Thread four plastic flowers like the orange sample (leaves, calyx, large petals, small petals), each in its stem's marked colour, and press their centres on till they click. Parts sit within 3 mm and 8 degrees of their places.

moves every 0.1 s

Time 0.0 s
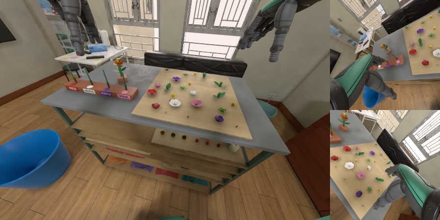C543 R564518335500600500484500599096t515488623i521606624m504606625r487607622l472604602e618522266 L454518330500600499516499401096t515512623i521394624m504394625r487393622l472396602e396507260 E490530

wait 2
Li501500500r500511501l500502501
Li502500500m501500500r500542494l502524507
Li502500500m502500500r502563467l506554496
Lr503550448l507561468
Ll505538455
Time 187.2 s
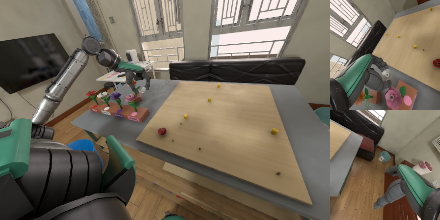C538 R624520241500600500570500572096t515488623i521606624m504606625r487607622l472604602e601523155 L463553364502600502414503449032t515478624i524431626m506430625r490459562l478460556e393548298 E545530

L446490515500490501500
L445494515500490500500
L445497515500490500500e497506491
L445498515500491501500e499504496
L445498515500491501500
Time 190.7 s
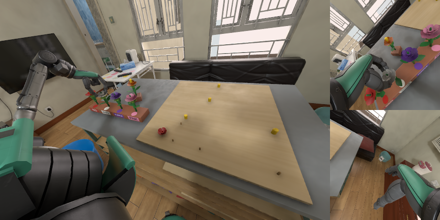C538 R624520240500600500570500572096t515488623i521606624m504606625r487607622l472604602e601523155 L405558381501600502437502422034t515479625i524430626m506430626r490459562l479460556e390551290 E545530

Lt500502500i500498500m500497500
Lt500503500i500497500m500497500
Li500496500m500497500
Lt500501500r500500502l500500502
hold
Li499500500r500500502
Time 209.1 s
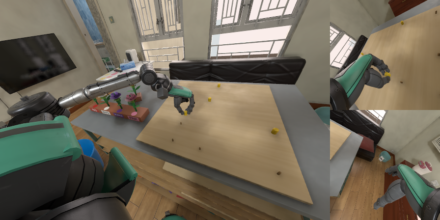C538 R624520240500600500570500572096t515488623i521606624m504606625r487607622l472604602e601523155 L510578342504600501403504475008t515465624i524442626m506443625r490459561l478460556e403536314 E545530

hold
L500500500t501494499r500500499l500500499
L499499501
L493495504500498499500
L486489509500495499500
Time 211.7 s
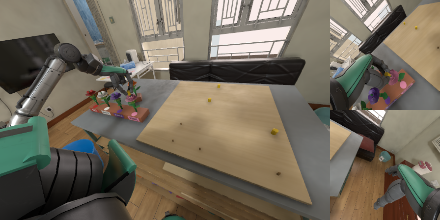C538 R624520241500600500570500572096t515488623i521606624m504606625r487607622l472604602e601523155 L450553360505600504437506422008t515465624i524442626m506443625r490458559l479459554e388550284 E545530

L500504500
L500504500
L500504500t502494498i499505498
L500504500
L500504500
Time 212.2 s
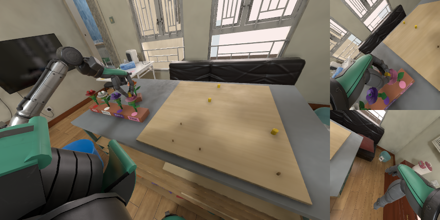C538 R624520241500600500570500572096t515488623i521606624m504606625r487607622l472604602e601523155 L450555360505600504437506422008t516465624i524442625m506443625r490458559l479459554e387551282 E545530

L500503500
hold
hold
Lt501497499i499502499m500501500
Lt500501500i500501500m500501500
Li500499500m500499500
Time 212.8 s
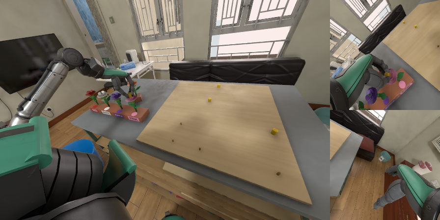C538 R624520241500600500570500572096t515488623i521606624m504606625r487607622l472604602e601523155 L450556360505600504437506422009t516466624i524442625m506443625r490458559l479459554e387551282 E545530

Lt500501500i500498500m500498500
Lt500502500i500497500m500497500
Lt500503500i500497500m500496500
Lt500504500i500495500m500495500r500500502l500500502
Lt500505500m500496500r500502503l500502503
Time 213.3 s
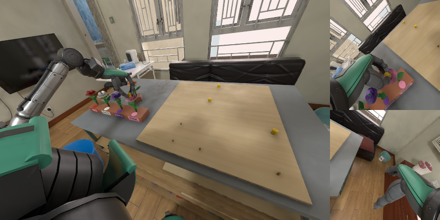C538 R624520241500600500570500572096t515488623i521606624m504606625r487607622l472604602e601523155 L450556360505600504437506422015t515468624i524438625m506438625r490458560l479459554e387551282 E545530

Lt500505500m500497500r500502504
Lr500502503l500502503
L500495500t500500501r500500502l500500502
L500486500t500499500r500500502l500500502
L506482500t500499500i500499500m500498500
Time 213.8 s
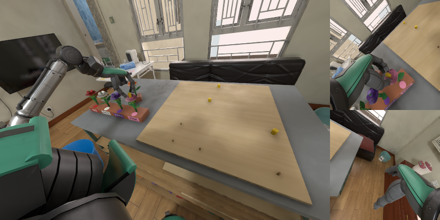C538 R624520241500600500570500572096t515488623i521606624m504606625r487607622l472604602e601523155 L450553360505600504437506422022t515472625i524435626m506435625r491460564l479461558e387550283 E545530

L516485501500501500500r499500502
L528494503500502500500t500501500e507493522
L540503504500503500500r500500501
L549510505500503500500
L553515505500503500500
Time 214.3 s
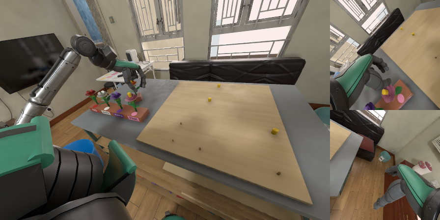C538 R624520240500600500570500572096t515488623i521606624m504606625r487607622l472604602e601523155 L466551361505600503435506425024t515473624i524434626m506433625r490460566l478461559e391545294 E545530

L555517505500504500500
L555517505500504500500
L555517505500504500500
L555517505500504500500
L555517506501503500500
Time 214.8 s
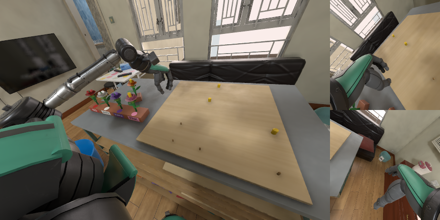C538 R624520240500600500570500572096t515488623i521606624m504606625r487607622l472604602e601523155 L494561364504600502429504429024t515473624i524434626m506433625r490460566l478461559e401536311 E545530

L555517506501503500500
L555517506501504500500
L555517506500504500500
L555517506500503500500
L555516506501503500500e544491524
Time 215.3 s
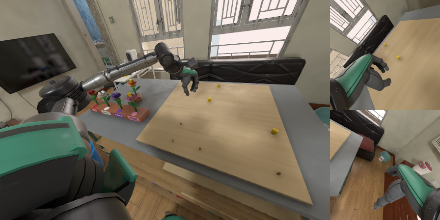C538 R624520240500600500570500572096t515488623i521606624m504606625r487607622l472604602e601523155 L523570366503600502425503434024t515473624i524434626m506433625r490460566l478461559e421532327 E545530

L551516505501503500500
L545513505501503500500
L533513504
L520511503501502499500
L509509502
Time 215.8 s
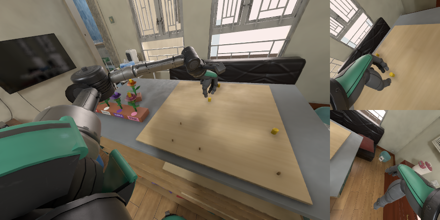C538 R624520240500600500570500572096t515488623i521606624m504606625r487607622l472604602e601523155 L542576368502600502422503437024t515473624i524434626m506433625r490460566l478461559e439530334 E545530

hold
hold
hold
hold
L500503499
L500507499
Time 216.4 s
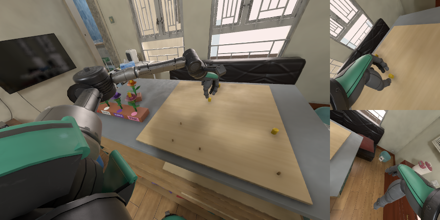C538 R624520240500600500570500572096t515488623i521606624m504606625r487607622l472604602e601523155 L544579368503600503422504438024t515473624i524434626m506433625r490460566l478461559e439530334 E545530

L500510499
L500510500
L500508500
L500506500
hold
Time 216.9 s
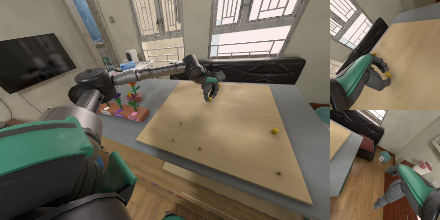C538 R624520240500600500570500572096t515488623i521606624m504606625r487607622l472604602e601523155 L544583368503600503422504438024t515473624i524434626m506433625r490460566l478461559e440532334 E545530

L500501500
L500500500
Lt500495500i500506500m500505500
hold
Lt500495500i500506500m500505500
Lt500496500i500505500m500505500
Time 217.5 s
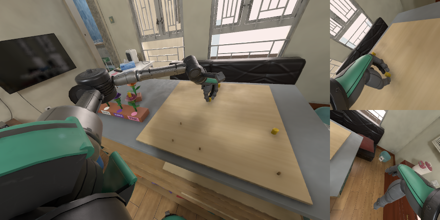C538 R624520240500600500570500572096t515488623i521606624m504606625r487607622l472604602e601523155 L544584368503600503422504438014t515468624i524440626m506438625r490460566l478461559e440532334 E545530

Lt500496500m500505500
Lt500496500
Lt500498499i499503499m500500499
Lt500497498m500500499r500500498l501499498
L500498500t500495498i499505498m500502499r500500497
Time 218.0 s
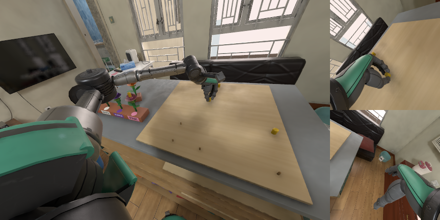C538 R624520240500600500570500572096t515488623i521606624m504606625r487607622l472604602e601523155 L544584368503600503422504438009t515466624i524442626m506442625r490460566l478461559e440532334 E545530

L500495500i499504499r500500497l501500497
L500489500r500500497l500500498
L500485499
L499486500499499501500
Lt502495499r500499499
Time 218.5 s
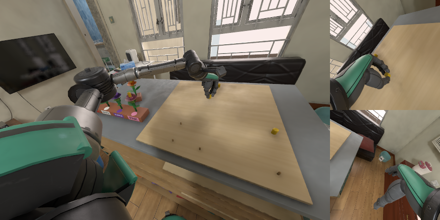C538 R624520240500600500570500572096t515488623i521606624m504606625r487607622l472604602e601523155 L544579368503600502422503438008t515466624i524443626m506442625r490460562l479460556e440531334 E545530

L500498500500500500500
hold
hold
L491495500
L481491500500499500500
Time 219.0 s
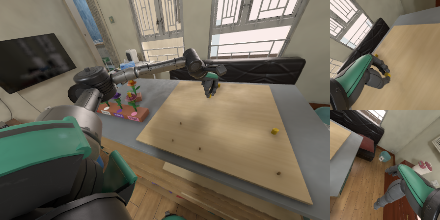C538 R624520240500600500570500572096t515488623i521606624m504606625r487607622l472604602e601523155 L543578368503600502422503438008t515466624i524443626m506443625r491459561l479460556e439530334 E545530

L468487500500498500500
L458486500500498499500
L450485500500497499500
L446485500500497500500
L444484500499497500500t500494499i499505499r499499499l500499499
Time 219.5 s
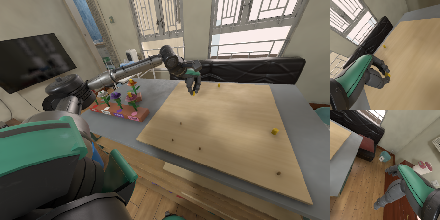C538 R624520240500600500570500572096t515488623i521606624m504606625r487607622l472604602e601523155 L521571368504600503425505434008t515466624i524443626m506443625r491459561l479460556e420532326 E545530

L444484500499497500500
L444484501500497500500r500499498l500499499
L444484501500497500500t501493498l500500499
L444484501499497500500t502493498e470512469
L445484500499497500500e474515470
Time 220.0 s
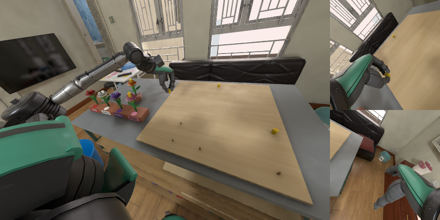C538 R624520240500600500570500572096t515488623i521606624m504606625r487607622l472604602e601523155 L492562369505600503429506430008t515466624i524443626m506442625r490458559l478459554e401536311 E545530

L445484500500498500500e478515470
L445483501500498500500e482513471
L443484501499497500500e485512473
L444485500499497500500e487512475
L444486501500497500500e490511477
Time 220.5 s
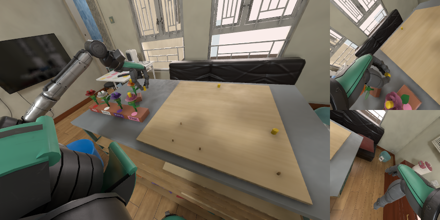C538 R624520240500600500570500572096t515488623i521606624m504606625r487607622l472604602e601523155 L464554369506600503432506427008t515466624i524443626m506442625r490458559l478459554e391544296 E545530

L444488501500497500500e492511479
L443490501499497499500e494509482
L444493500499497500500e495507484
L450496500500497500500t501495499e496505486
L459498500500498500500e497504489
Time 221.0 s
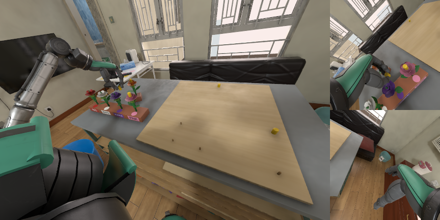C538 R624520240500600500570500572096t515488623i521606624m504606625r487607622l472604602e601523155 L435549370507600504436507423008t515466624i524443626m506442625r490458559l478459554e388548286 E545530

L472502500500498500500m500501500r500500501e498504491
L484506500t502495499i499504498l501500501e499504494
L494505501
hold
hold
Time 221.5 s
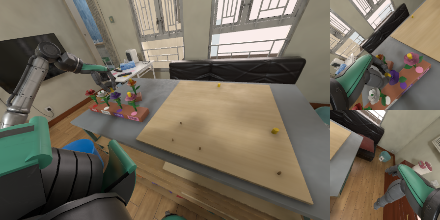C538 R624520240500600500570500572096t515488623i521606624m504606625r487607622l472604602e601523155 L427551370507600504437507422008t515466625i524443626m506442625r490458560l479459555e387549283 E545530

hold
L500501499
L501503499
L501504500
L500504500
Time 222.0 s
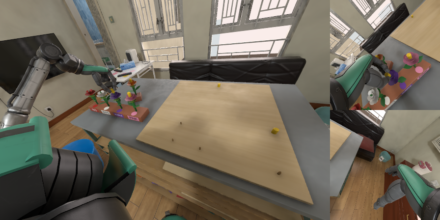C538 R624520240500600500570500572096t515488623i521606624m504606625r487607622l472604602e601523155 L427552370507600504437507422008t515466625i524443626m506442625r490458560l479459555e387550283 E545530

L500504500
L500504500
L500504500
L500505500
hold
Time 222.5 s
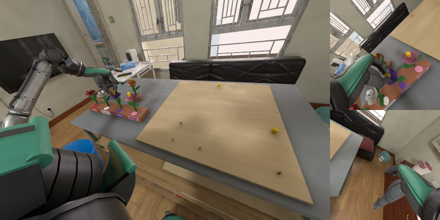C538 R624520240500600500570500572096t515488623i521606624m504606625r487607622l472604602e601523155 L427554370507600504437507422008t515466625i524443626m506442625r490458560l479459555e387550282 E545530

hold
hold
L500500500499500501500
L501499500499500503500
L501499500499500504500
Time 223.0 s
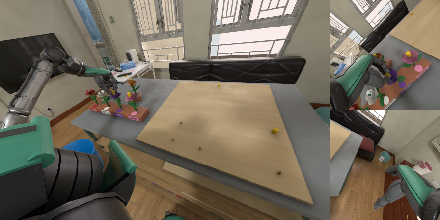C538 R624520240500600500570500572096t515488623i521606624m504606625r487607622l472604602e601523155 L427554370504600503437505422008t515466625i524443626m506442625r490458560l479459555e387549282 E545530

L500501500
L500502500
hold
Lt500494498i500504499
Lm500502499
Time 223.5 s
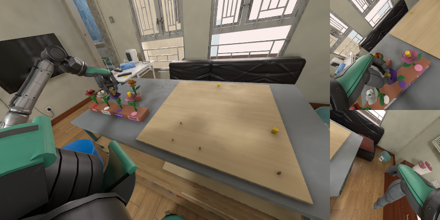C538 R624520240500600500570500572096t515488623i521606624m504606625r487607622l472604602e601523155 L427555370503600502437504422008t515466624i524443626m507442625r490458560l479459555e387549283 E545530

Lt501493498l500500499
Lt501497499i499502499m500501499
Lt501500500i499500500m500500501l500500501
Lt500501500i499499500m500499500l500500501
Lt500502500i500498500m500498500
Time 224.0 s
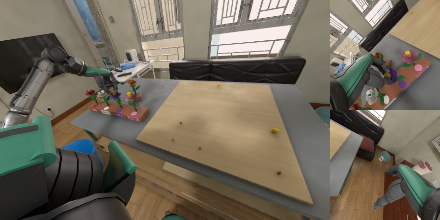C538 R624520240500600500570500572096t515488623i521606624m504606625r487607622l472604602e601523155 L427555370503600502437504422010t515467624i524442626m507442625r490458560l478459555e387549282 E545530

Lt500502500i500497500m500497500
Lt500503500i500497500m500496500
Lt500504500i500493500m500495500r500500502l500500501
Lt500505500r500502503l500500502
Lr500502503
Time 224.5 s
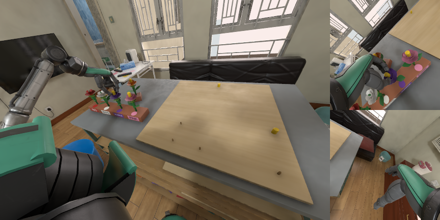C538 R624520240500600500570500572096t515488623i521606624m504606625r487607622l472604602e601523155 L427555370503600502437504422021t515472624i524435626m507436625r490459563l478460556e387549282 E545530

Lt500501500i500499500r500501503l500500502
L500495500t500499500
L500486500r500500502
L506482501t500501500i500499500m500498500l501501502
L515485503t500501500
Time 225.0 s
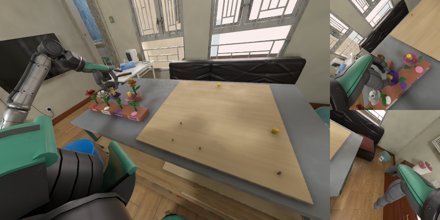C538 R624520240500600500570500572096t515488623i521606624m504606625r487607622l472604602e601523155 L429550370503600502437504422023t515472624i524434626m507434625r490460566l479460559e387547284 E545530

L528493506l500501501
L539501508e505494518
L548507510e506493520
L553510511e508491523
L555510512l501500500e510490525
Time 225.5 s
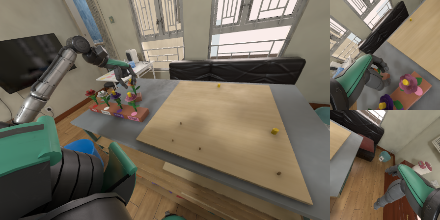C538 R624520240500600500570500572096t515488623i521606624m504606625r487607622l472604602e601523155 L452552375502600502437503422024t515473624i524433626m507433625r490460566l478461559e390544294 E545530

L555511512
L555511512
L555511512
L554511511
L555511511
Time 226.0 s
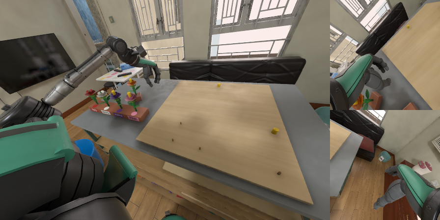C538 R624520240500600500570500572096t515488623i521606624m504606625r487607622l472604602e601523155 L480558381502600502437503422024t515473624i524433626m507433625r490460566l479461559e399537309 E545530

L555511512
L555511512501501500500
L554511512
L554510512e537490528
L554510513e540489525
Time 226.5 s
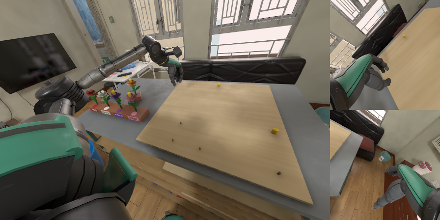C538 R624520240500600500570500572096t515488623i521606624m504606625r487607622l472604602e601523155 L509564387502600502436503423024t515473624i524433626m507433625r490460566l479461559e417532325 E545530

L554509513
L555511512
L555511512
L555510513
L554510513
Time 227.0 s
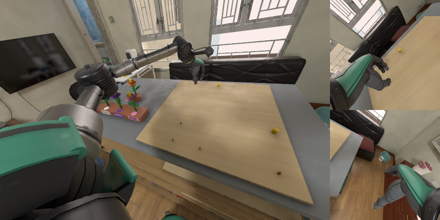C538 R624520240500600500570500572096t515488623i521606624m504606625r487607622l472604602e601523155 L537570393502600502436503423024t515473624i524433626m507433625r490460566l479461559e442528334 E545530

L554510513
L554510513e558500501
L551509512e557500496
L544508510
L532509508
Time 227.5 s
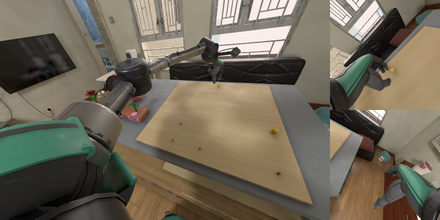C538 R624520240500600500570500572096t515488623i521606624m504606625r487607622l472604602e601523155 L563576398502600502436503423024t515473624i524433626m507433625r490460566l479461559e472530334 E545530

L520509506
L509507504
L502503502
hold
hold
